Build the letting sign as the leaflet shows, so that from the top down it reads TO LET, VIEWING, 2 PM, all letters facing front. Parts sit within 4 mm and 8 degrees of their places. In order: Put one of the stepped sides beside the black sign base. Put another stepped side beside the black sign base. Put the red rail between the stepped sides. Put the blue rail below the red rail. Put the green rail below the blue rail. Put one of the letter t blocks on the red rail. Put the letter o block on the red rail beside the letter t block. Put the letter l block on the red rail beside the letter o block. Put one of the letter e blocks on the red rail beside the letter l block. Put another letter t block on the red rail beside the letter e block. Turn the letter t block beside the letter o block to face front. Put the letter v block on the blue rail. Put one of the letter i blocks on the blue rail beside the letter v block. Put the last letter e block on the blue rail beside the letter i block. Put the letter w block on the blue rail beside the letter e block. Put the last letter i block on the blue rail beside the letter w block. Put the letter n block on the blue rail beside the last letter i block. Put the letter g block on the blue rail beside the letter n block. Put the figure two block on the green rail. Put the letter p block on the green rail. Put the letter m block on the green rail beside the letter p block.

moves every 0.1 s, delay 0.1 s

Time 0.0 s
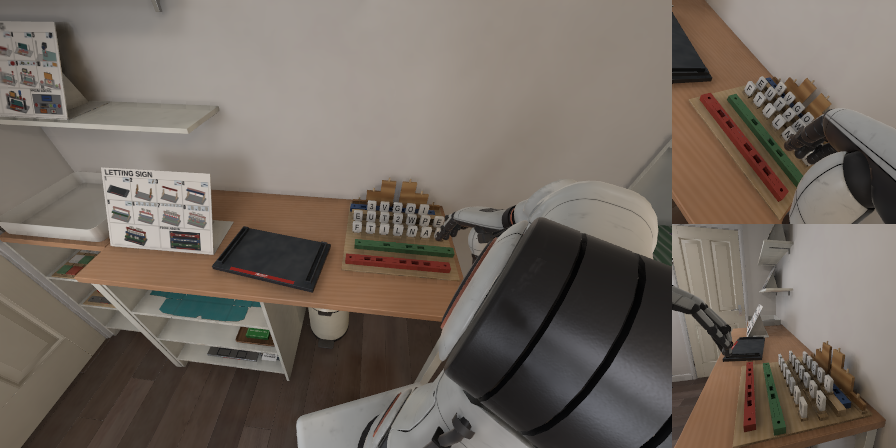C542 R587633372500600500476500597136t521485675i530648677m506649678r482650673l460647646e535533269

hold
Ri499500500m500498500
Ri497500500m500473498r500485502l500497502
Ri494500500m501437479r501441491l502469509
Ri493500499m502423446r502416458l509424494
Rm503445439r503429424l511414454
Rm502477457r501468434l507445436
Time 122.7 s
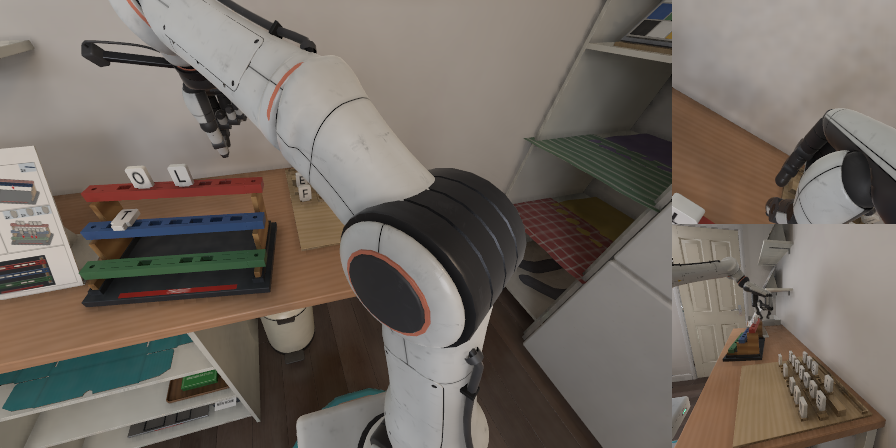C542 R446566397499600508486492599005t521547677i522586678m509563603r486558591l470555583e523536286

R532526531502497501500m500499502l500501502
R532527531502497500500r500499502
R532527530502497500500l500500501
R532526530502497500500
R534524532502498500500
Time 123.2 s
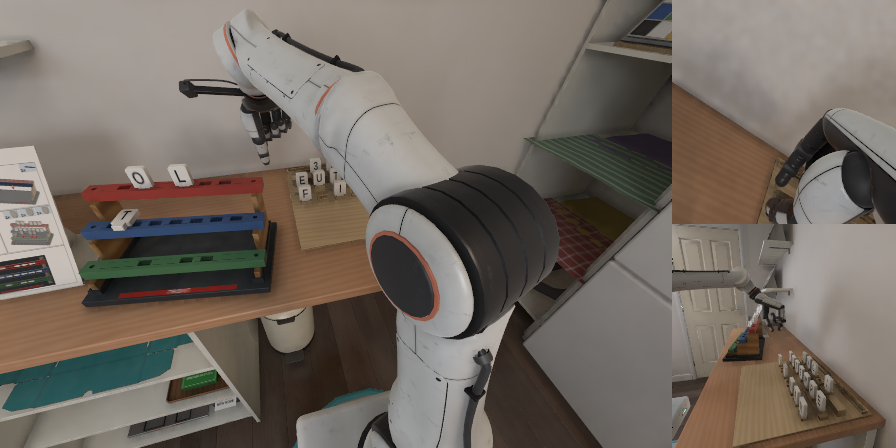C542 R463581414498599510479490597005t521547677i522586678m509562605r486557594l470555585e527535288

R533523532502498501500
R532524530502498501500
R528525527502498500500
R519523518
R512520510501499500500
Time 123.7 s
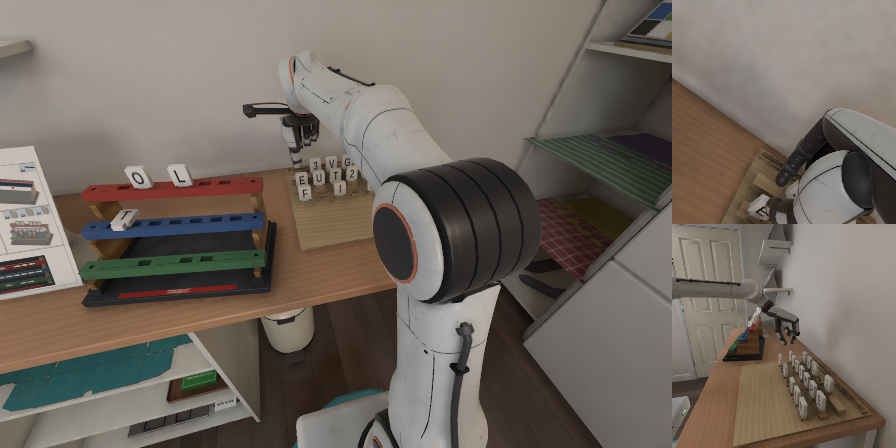C542 R477594429497599511475489596005t521547677i522586678m509562605r486557594l470555585e528537294

R506512504
hold
hold
hold
R500511498500501500500t500503500i500497500
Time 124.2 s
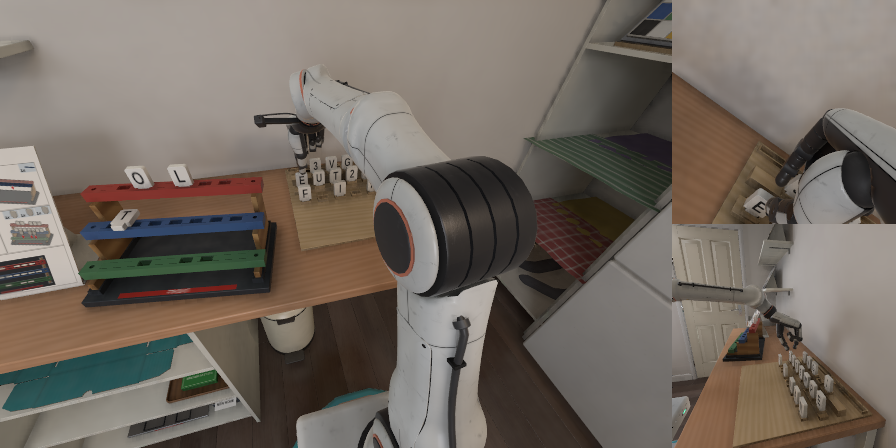C542 R479597431497599512475488596005t521547677i522586678m509562605r486557594l470555585e528537295

R500521498t500505500i500495500
R500520499t500505500i500495500
R500511499t500505500i500494500
R501504499t500502499i500497499
R501501499t501505498i501494498m500500497r500501497l500501497
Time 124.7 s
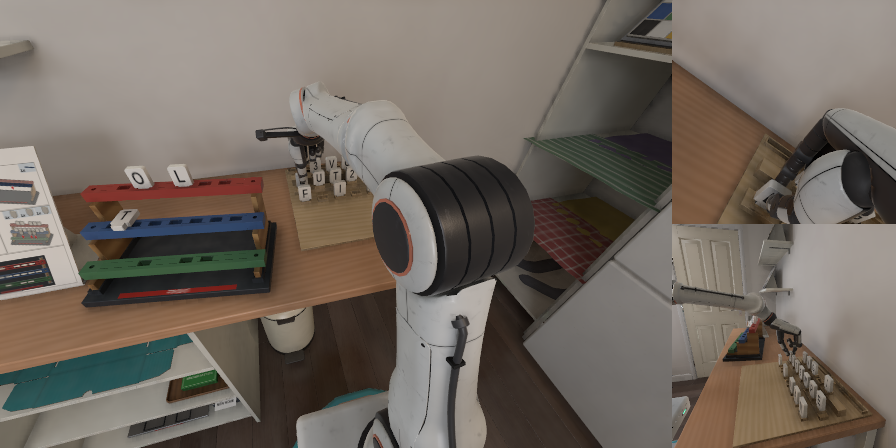C542 R478605430497599512476488596000t521551677i522581679m509562605r486557594l470555585e528537295

Rt501506498i501494497m500500495r500500496l501501496
Rt501507498i501493498r500500496
Rm500500495r500500496l501501496
R501497499m500500496r500500496
R501489499m500500496r500500496l500501497
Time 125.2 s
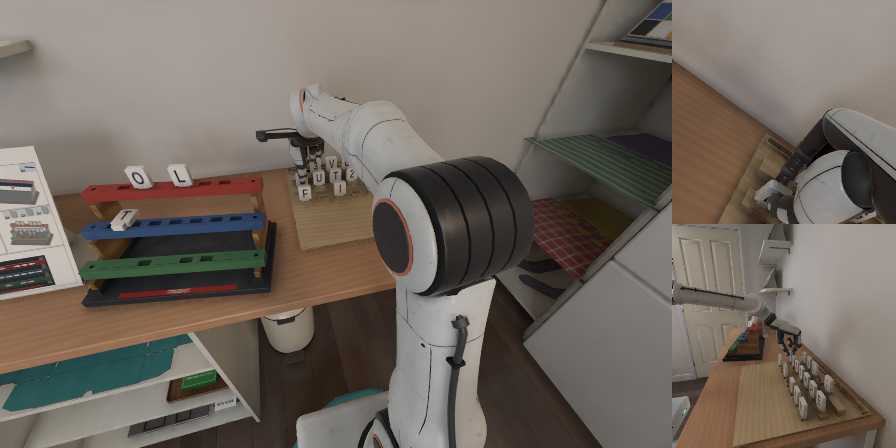C542 R478605430497599512476488596000t521552676i523580678m509562598r486557588l470557579e528537295

R499479497m500500496r499501496l500501497
R492471489501501500500
R484467479500502500500m500500496r499501497l500501497
R477467470500502500500
R473470465500502500500m500501497r500502498
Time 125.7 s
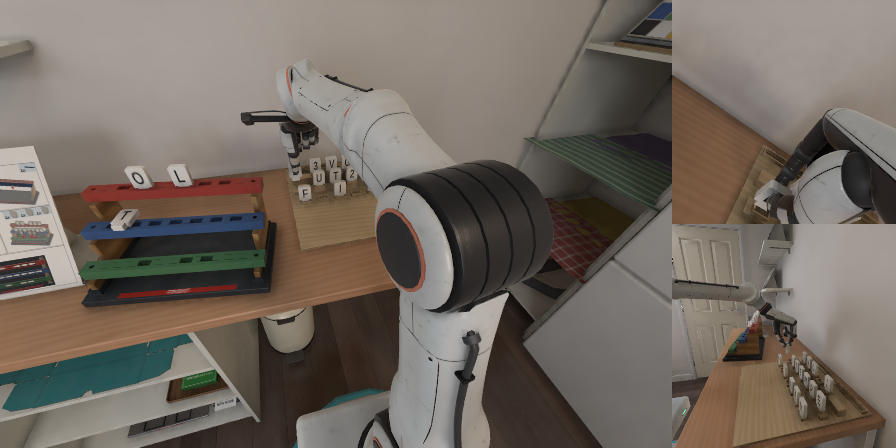C542 R472591423497599513478487597000t521552676i523580678m509563593r486558583l469559575e528535289

R470473462500503500500
R471473462499503500500
R471474463499503500500
R471474463499503500500
R470474462499502500500
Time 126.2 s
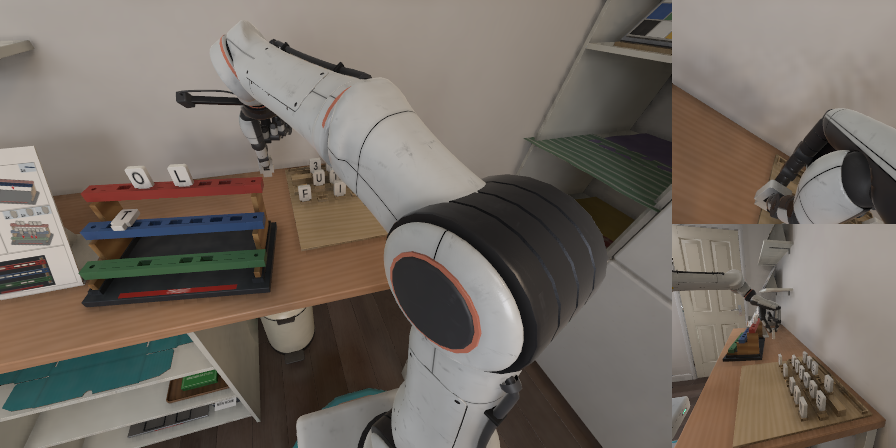C542 R458578405497599513483486598000t521552676i523580678m509564592r486559582l469558574e529534282

R471473462498502500500
R471474463498503500500
R471475463
R471477464499502500500
R473482466499502500500
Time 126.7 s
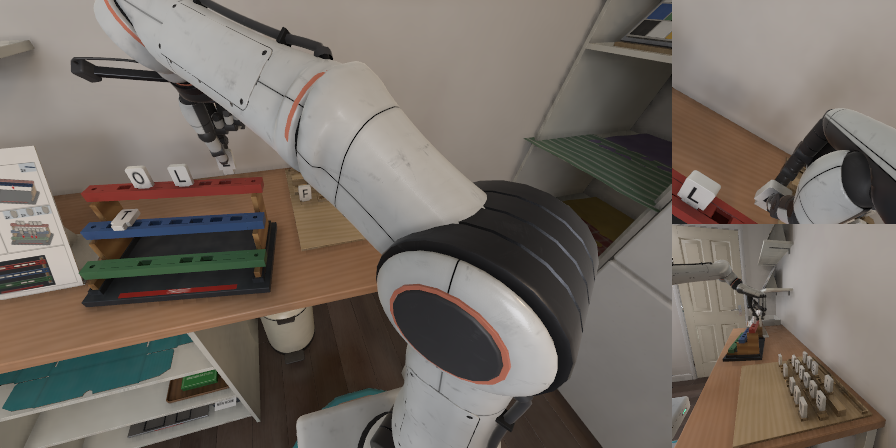C542 R442564385498599513488487598000t521552676i523580678m509564592r486560582l469558574e528534279

R480496474
R488508484
R496509493
R500503498499500500500
R501499500
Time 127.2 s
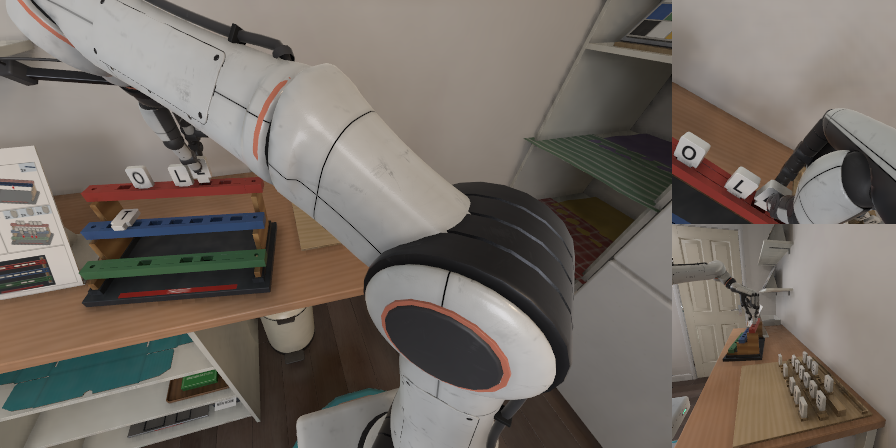C542 R435564375498599513490487599000t521552676i523580678m509564592r486560582l469558574e526534279

R501499500499500500500
hold
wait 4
R502500500
hold
hold
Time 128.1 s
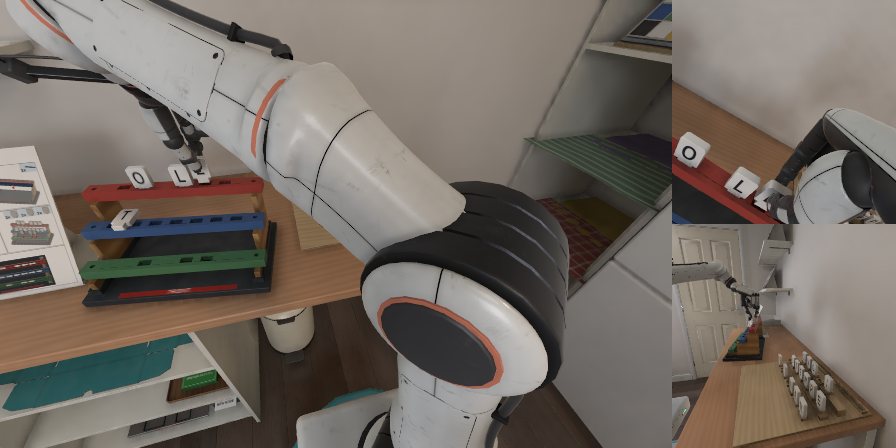C542 R435564375498599512490488599000t521552676i523580678m509564592r486560582l469558574e525534279

hold
R501500500499501500500
R501502501498501501500
R500504502498501501500
R501504501
R501504500
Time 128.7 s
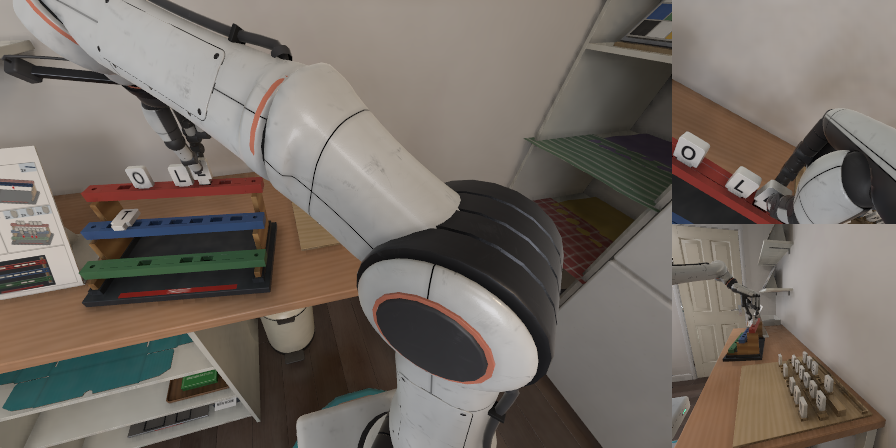C542 R434565376498600510492490599000t521552676i523580678m509564592r486560582l469558574e524534280

R502504499
R501505499
R501505500
R501503500
hold
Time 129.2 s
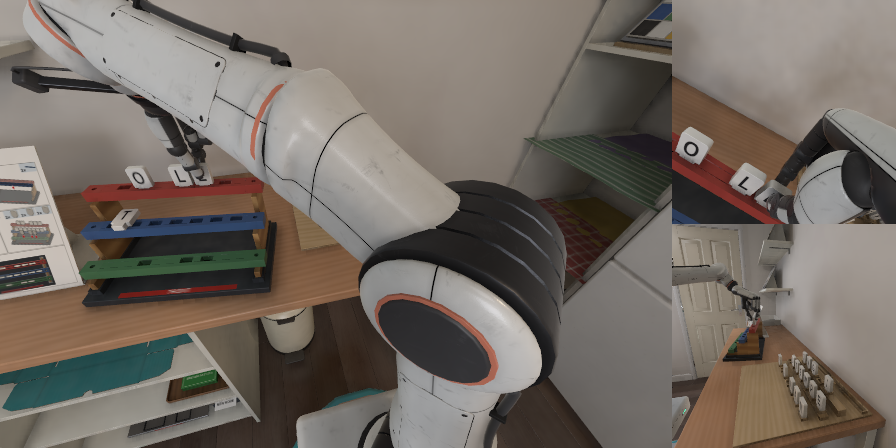C542 R434568376498599510492490599000t521552676i523580678m509564592r486560582l469558574e525534279

R501499500
hold
hold
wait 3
R502499500t501504499i501497499
Rt500501500i500499500
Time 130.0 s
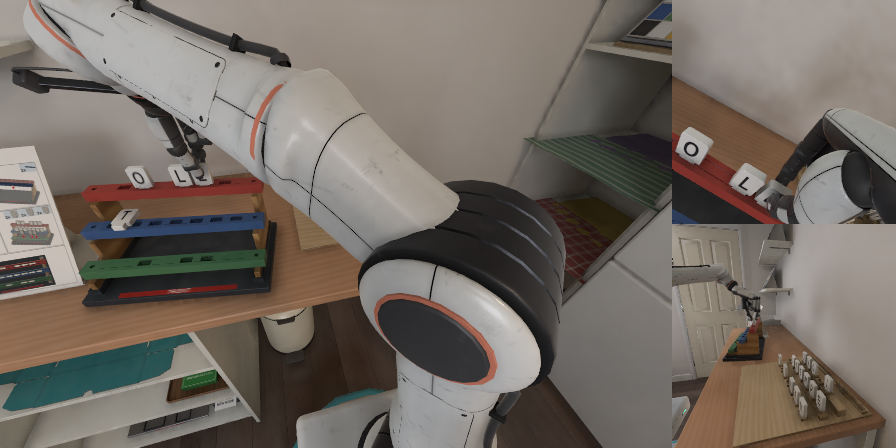C542 R434568376498600510492490599000t521552676i523580678m509564592r486560582l469558574e525534279

Rt500499500i500501500
Rt500498500i500501500
R501499499t500498500i500502500
R501497499t500497500i499503500
R502488499t500497500i499504500
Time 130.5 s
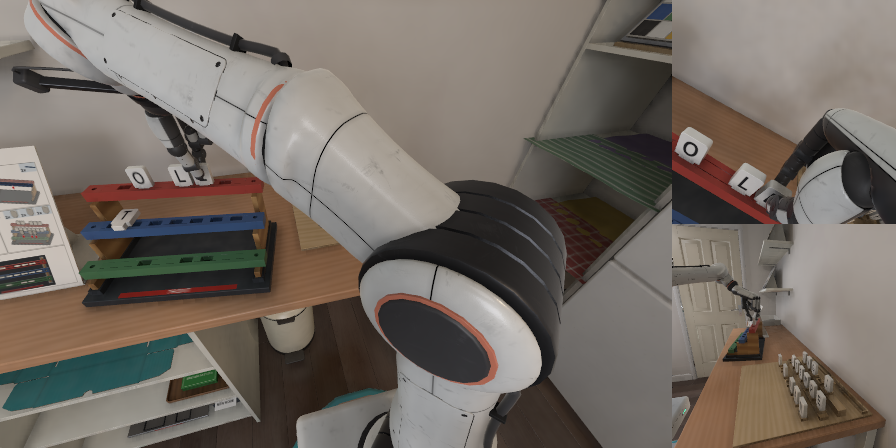C542 R434568376498600510492490599002t521549677i523582679m509564591r486560582l469558574e525534279

R504479500t500498500m500498504r500499503l500499502
R513478508m500499507r500498506l500500504
R524484518500499500500m500500506r500499505l501498507
R534495527500498500500m500501506
R538506530500498500500m499501505r500500503l500499503
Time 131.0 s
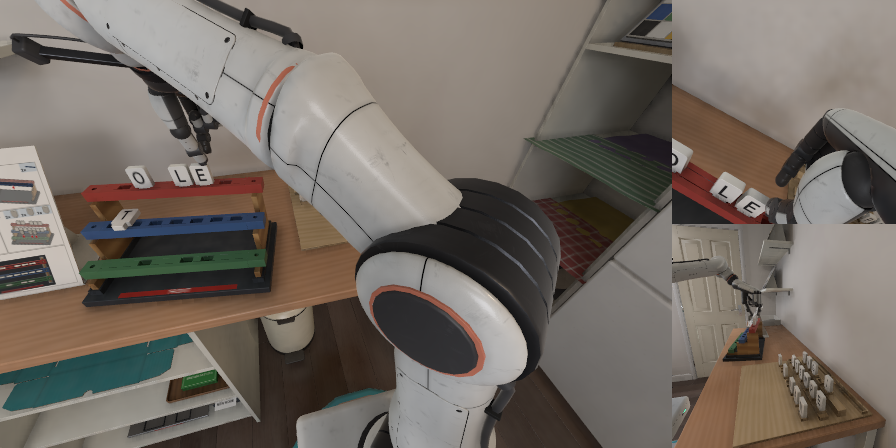C542 R441559381498600510490490599006t521547677i522586679m509563598r486558587l469557580e526534280

R540514533500498500500m499500503l500500503
R539516533501498500500m500500503r500500503
R539517532501498500500r500500503
R538519531501498500500m500500502r500500503l501499501
R537522530502498500500m500499502l501499501
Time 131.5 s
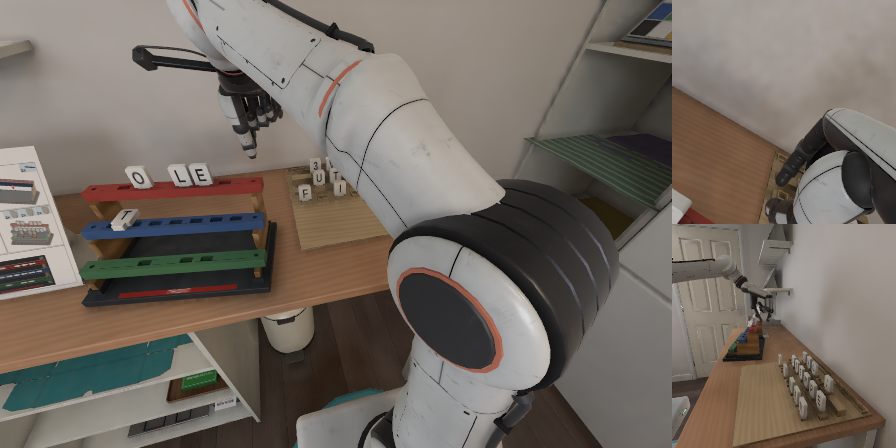C542 R461567399498600509486491599006t521547677i522586679m509563603r486558592l469556584e531534280

R536524529502498500500r500499502
R537523530502498500500
R537522530502498500500
R537522531501498500500
R538521531501498500500
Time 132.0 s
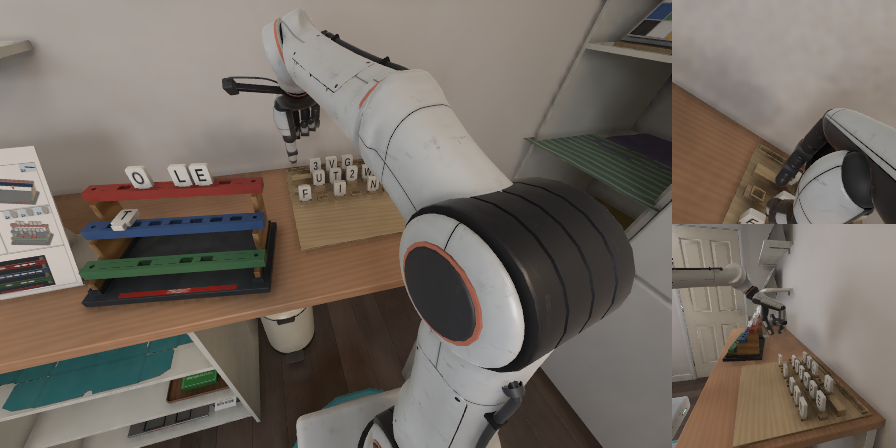C542 R480580415497599510481490598006t521547677i522586679m509562605r486557594l470555585e532534284

R538518531502498500500
R537518531502498500500
R535519530501498500500
R531520526501499500500
R524520518502499500500
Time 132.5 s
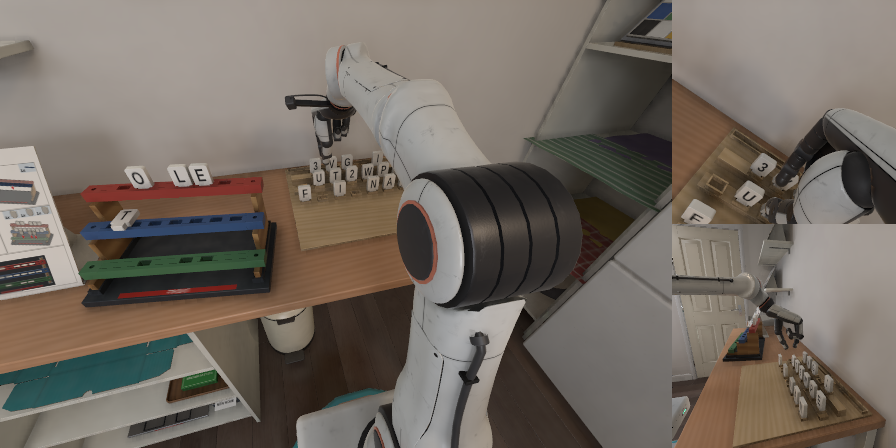C542 R500591432497599510476490597006t521547677i522586679m509562605r486557594l470555585e533536294

R515518511
R506511504
hold
hold
hold
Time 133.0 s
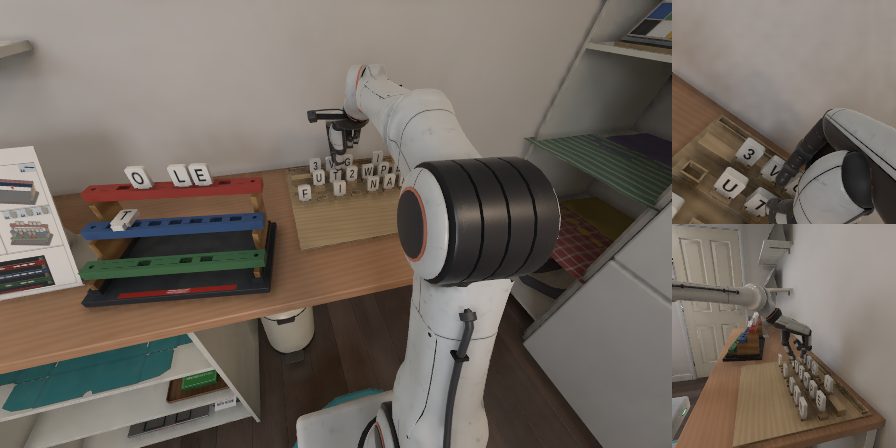C542 R505597437496599511476488596006t521547677i522586679m509562605r486557594l470555585e533537296

hold
hold
hold
R500499499
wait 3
R500511499t500505500i500493500
R500521499
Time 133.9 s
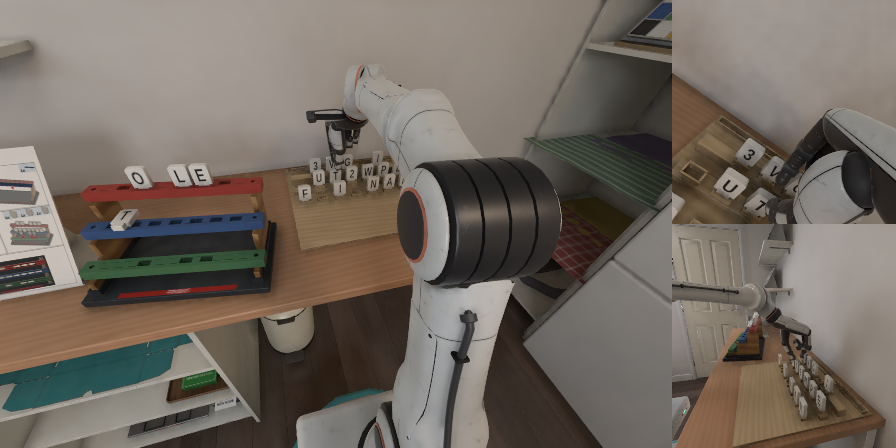C542 R505597437497599512476488596006t521547677i522586679m509562605r486557594l470555585e533537296

R500521499t500505500i501493500
R500511499t500501500i500496500
R500505498t501504499i501494498m500500499r500501499l500500499
Rt501507498i502492497m500499495r500500496l501500496
Ri501493497
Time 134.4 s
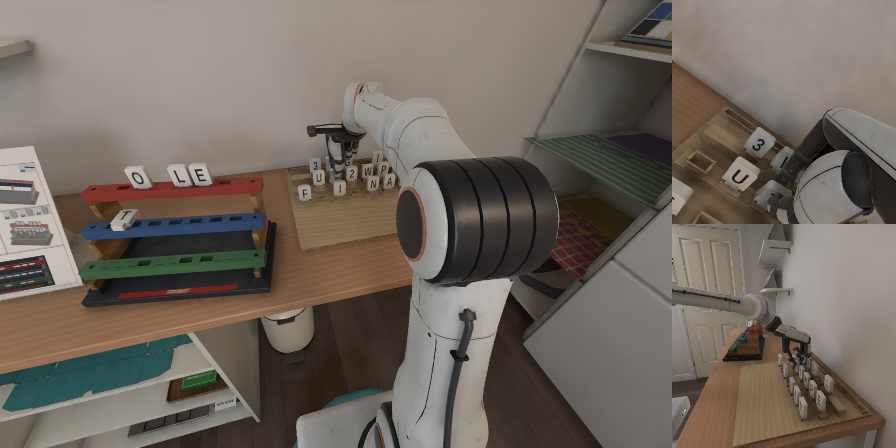C542 R504605437497599512476488596000t521550677i523579679m509562605r486557593l470555584e533537296

R501499499t501509498i501491498m500500495r500500496l501501496
Rt501508498m500500495r500500496l501501496
R501497499r500500496
R501490499m500500496r500501496l500501497
R500479499m500500496r499501496l500501497
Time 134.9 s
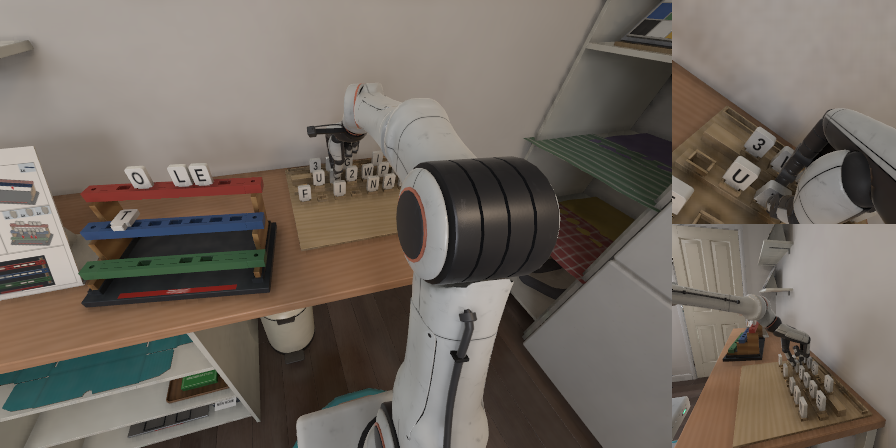C542 R505605437497599512476488596000t521551677i523579679m509561596r486557587l471557578e533537296

R498466498501500499500
R496457495501501497500m500501497r499501497l500501498
R491453489500502497500
R484454483500502497500
R476463476500502497500m500501499r500502499
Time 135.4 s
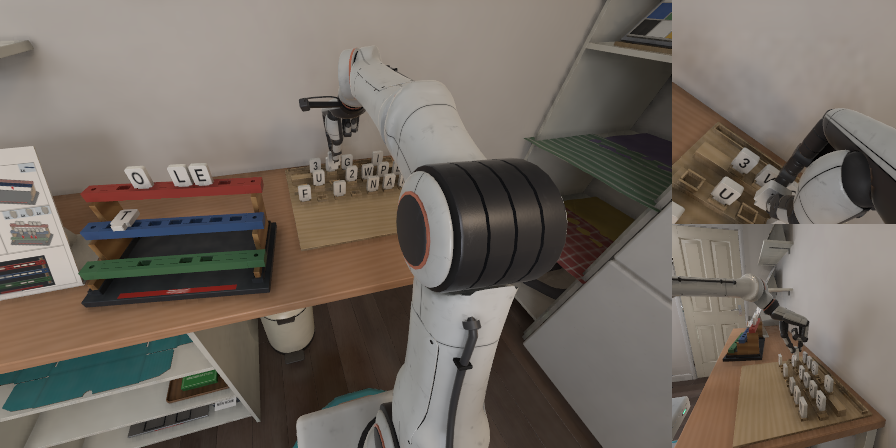C542 R502585434500599513477488597000t521550677i523579679m509563592r486558582l469558574e532536293

R469472469500502498500
R465481465500502499500
R464485462500502499500
R464486462499502499500
R464486463499502499500
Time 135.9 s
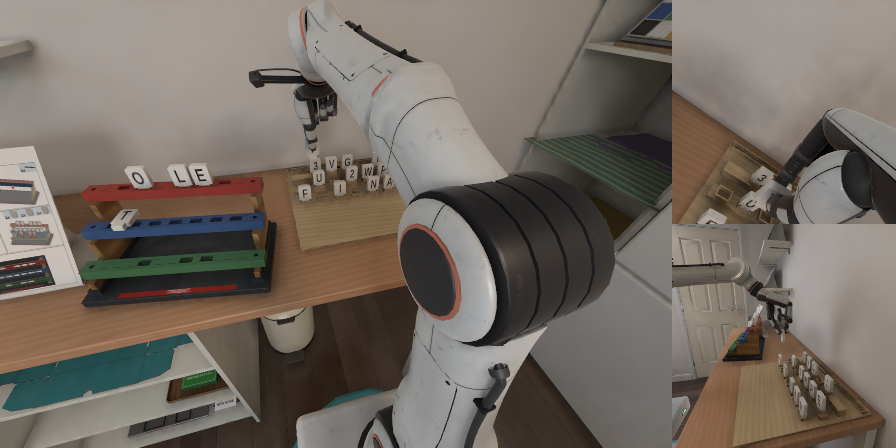C542 R487573418503599514481487597000t521550677i523579679m509563591r486560582l469558574e532534283

R464486463499502500500
R465486463499502501500
R465486463498502502500
R464486463498501502500
R464485463498501502500
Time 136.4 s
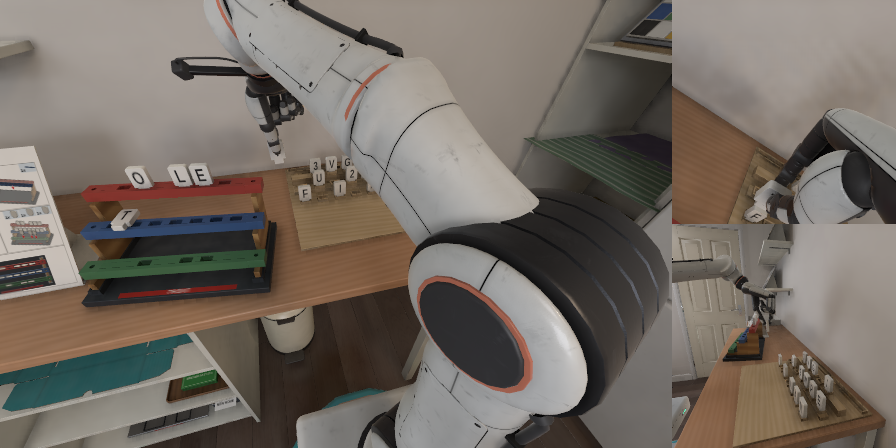C542 R465565397503599513486487598000t521550677i523579679m509563591r486560582l469558574e533533276

R466486464498501502500
R466491464498501503500
R468495466499501503500
R478505476499501502500
R487513486498500502500
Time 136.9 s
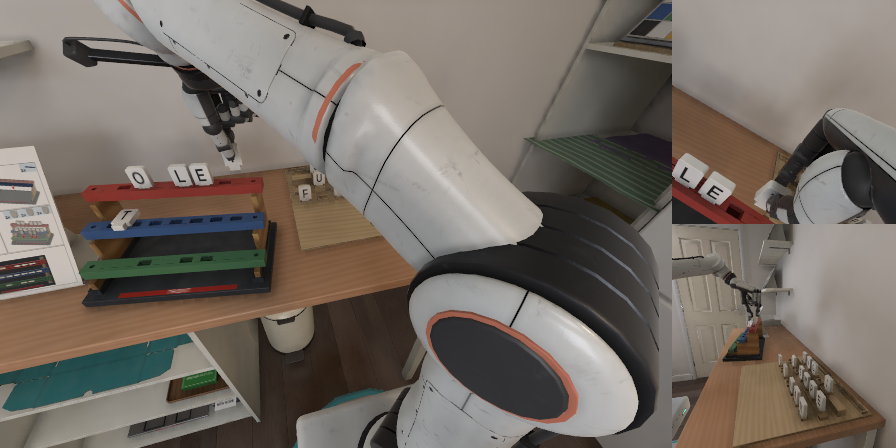C542 R448559378499599514490486599000t521550677i523579679m509563591r486560582l469558574e532533275

R495512494
hold
hold
hold
hold
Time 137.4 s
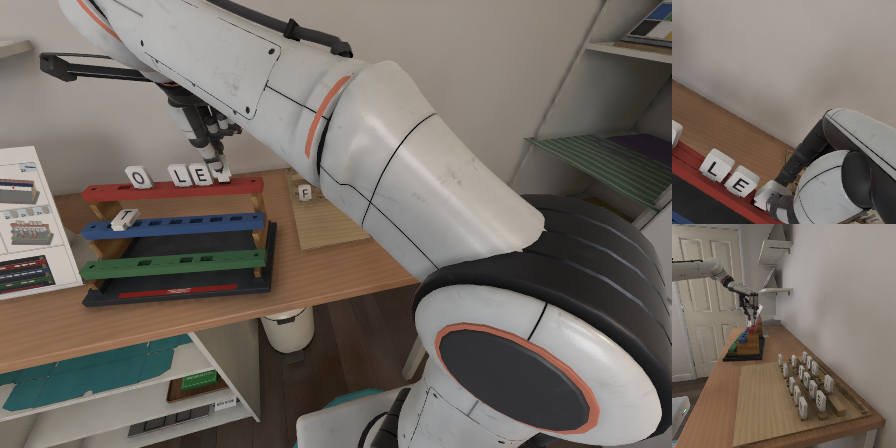C542 R445563376498599512490488599000t521550677i523579679m509563591r486560582l469558574e533533274

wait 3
R501500501
R500502503498501500500
R500503504497502501500
R500504503498502501500
R501504501
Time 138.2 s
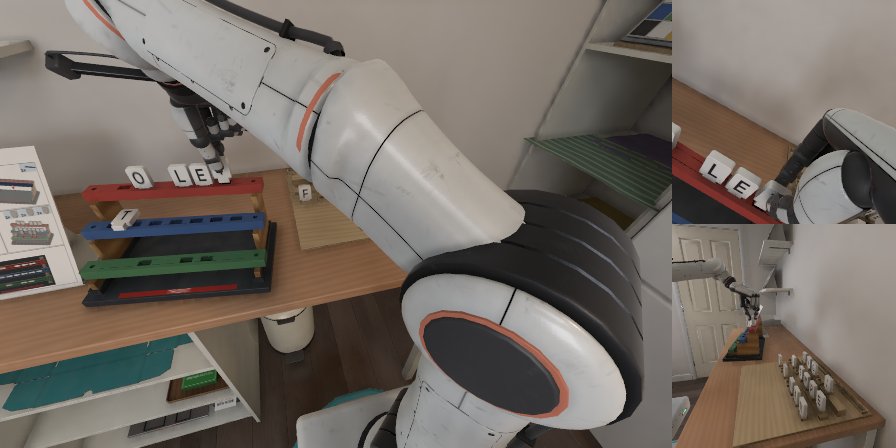C542 R445565377497600509492491599000t521550677i523579679m509563591r486560582l469558574e531534276

R501505500
R501505500
R501505499
R501505499
R502503500
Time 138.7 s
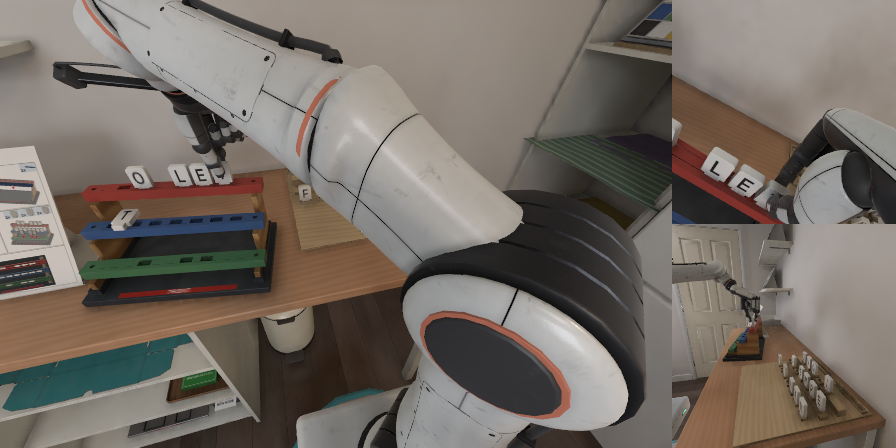C542 R445568377497600509492491599000t521550677i523579679m509563591r486560582l469558574e531534276

R502501500
hold
R501499500
hold
hold
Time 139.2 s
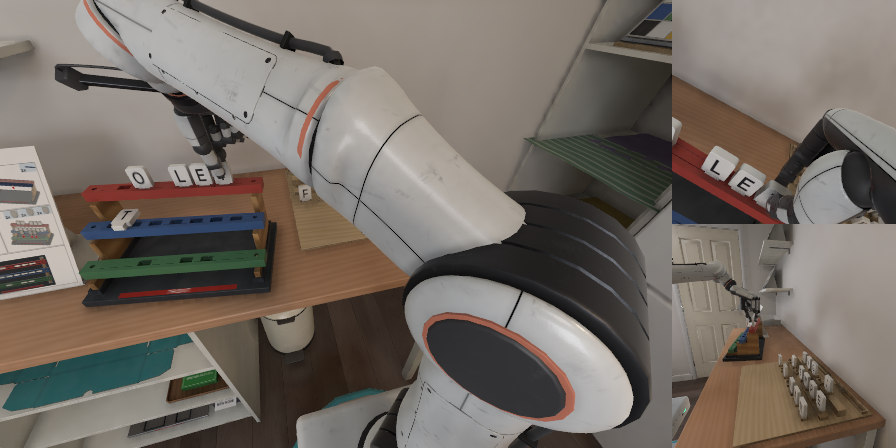C542 R445568377497600509492491599000t521550677i523579679m509563591r486560582l469558574e531533275

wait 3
Rt501504499i501496499
Rt499500500i500499500
Rt500499500i500501500
R501499500t500498500i500501500
Rt500498500i499502500
R501497499t500497500i499503500
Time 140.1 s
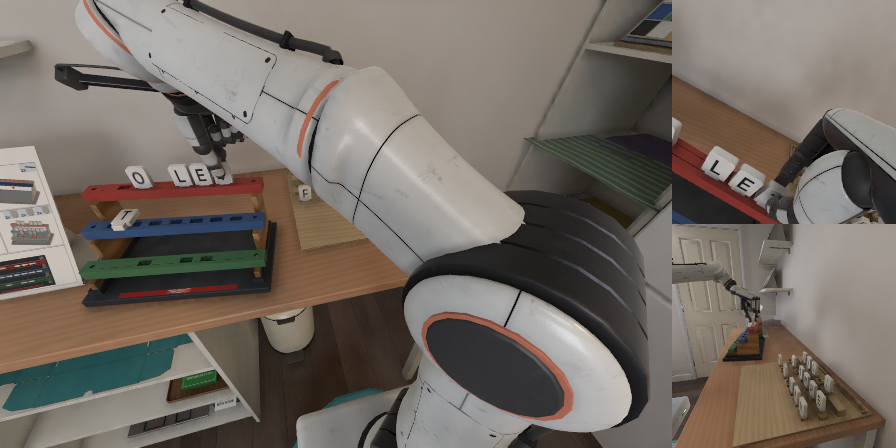C542 R445568377497600509492491599002t521548677i523580680m509563591r486560582l469558574e531533276

R501488498t500493499i498513500m500500503r500498503l500498503
R502478498500501500500t501489499i499514499m500501506r500496505l501497504
R505469499499506500500t500485500i499515499m500499509r500498509l501497505
R509468500499511499500t500489500i500511499m499500506l501498504
R518481503499515499500t500495500r500501505l500500502
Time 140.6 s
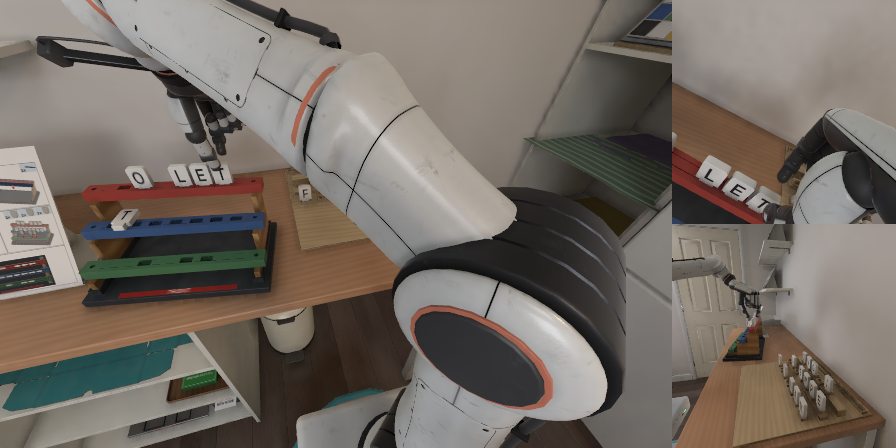C542 R446558377498600508498492600024t521534677i521596679m509563599r486556589l470555579e528534278

R526498506499517499500i500503500m500500503r500500503l501500503
R529511508498518499500m500500503r500500503
R528517508498518498500l501500503
R527519509499518498500m500500502
R525518508499517498500m500499502
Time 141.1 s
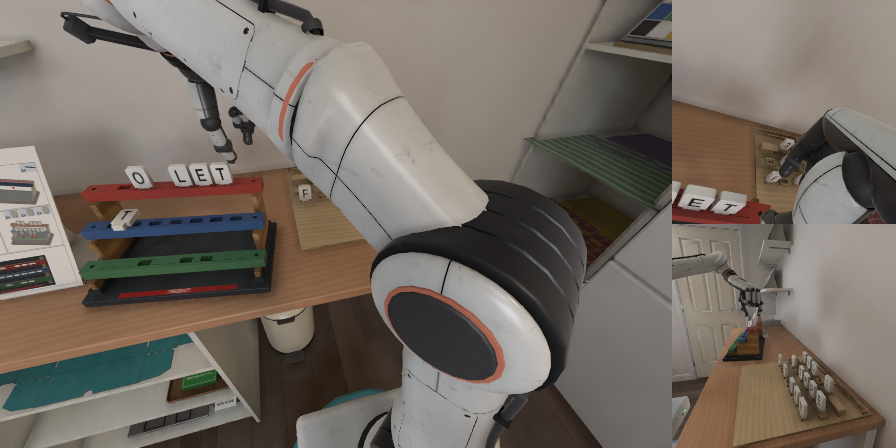C542 R459560380501600506529494595029t521532677i522601678m509563603r486557594l470555583e527534280

R526517508498518499500
R525517508498518499500m500499502
R525516508498518498500
R525516507498518498500
R525516507499517499500
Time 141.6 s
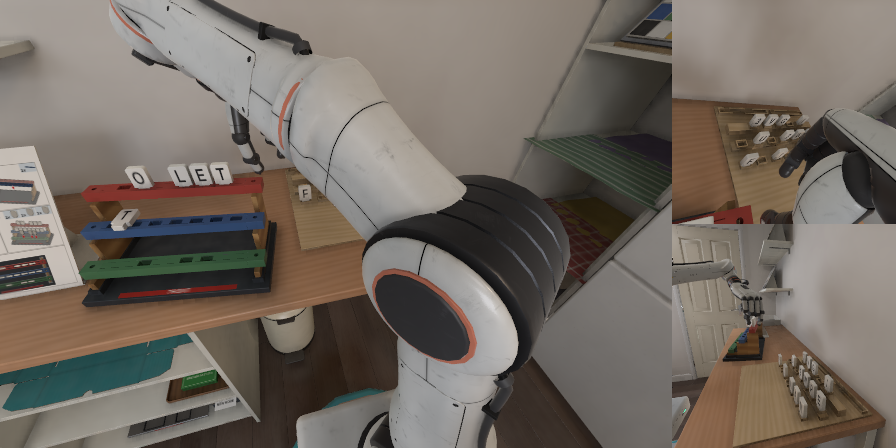C542 R472569384503600503559496581028t521532677i522601678m509561605r486557594l470555584e525535283

R525517508499518499500
R524518507498518499500
R524520507498518499500
R524521507498518499500
R524522507498518500500
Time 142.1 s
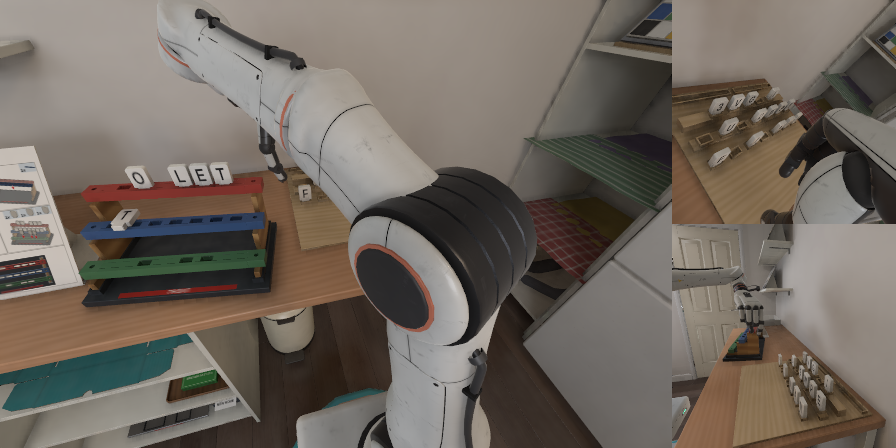C542 R484578388503600500582498557028t521532677i522601678m509561606r486557594l470555584e523536288

R523523507499517500500
R522525506499517500500
R520528505499517500500
R516530504499516500500
R511526503499512500500
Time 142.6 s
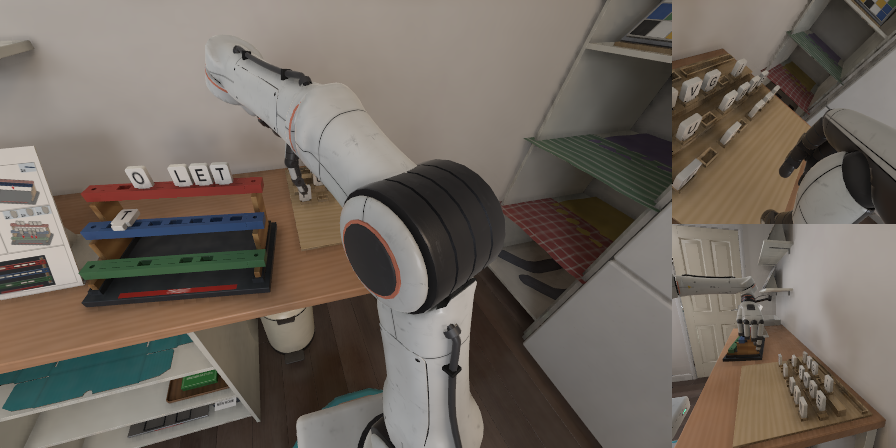C542 R495593391501600497596500528028t521532677i522601678m509561606r486557594l470555584e521538294

R506521501499509499500
R503511499
R501503499
R501499499500500500500
hold
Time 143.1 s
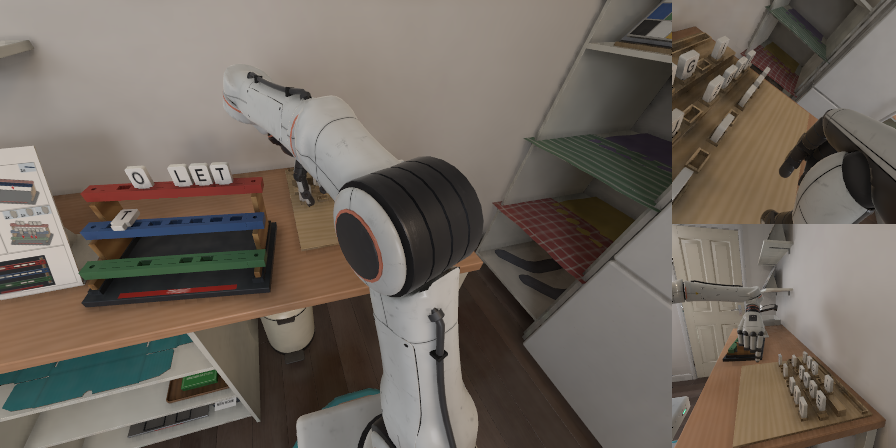C542 R497600392501600496599500517028t521532677i522601678m509561606r486557594l470555584e520539297

hold
R501495499e500497500
R501490499e500491500
R501484499e500485500
R501480500e500481500
R501475500e500479501
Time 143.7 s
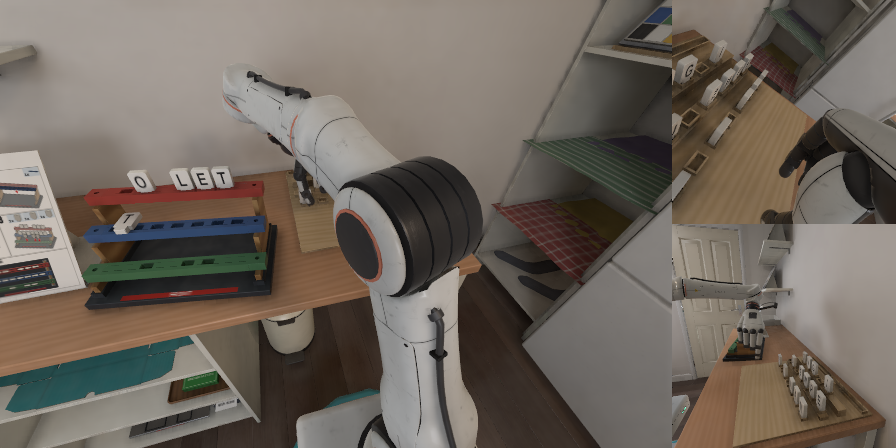C542 R497600392501600496599500517028t521532677i522601678m509561606r486557594l470555584e520538297

R501473499e500479501
R501475499e500479500
R501478499e500479500
R501480499e500480500
R501480499e500480500
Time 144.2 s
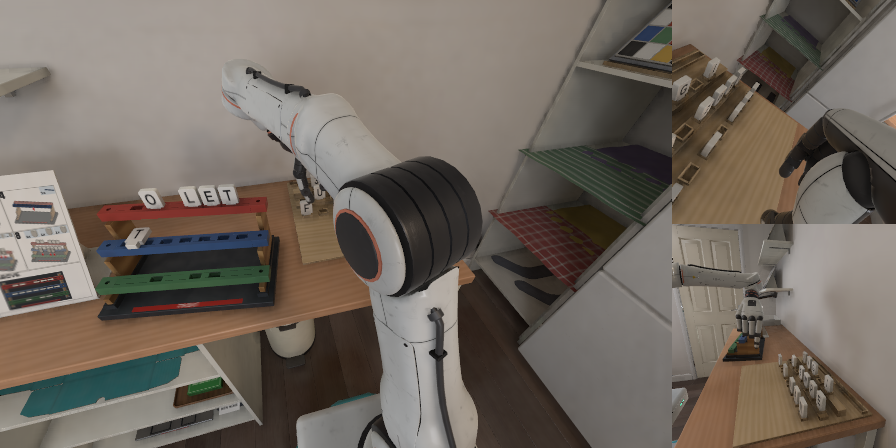C542 R497598392501600496599500517028t521532677i522601678m509561606r486557594l470555584e520539297

R501480499e500480500
R501479500e500480500
R501478500e500479500
R501478499e500479500
R501479499e500479500
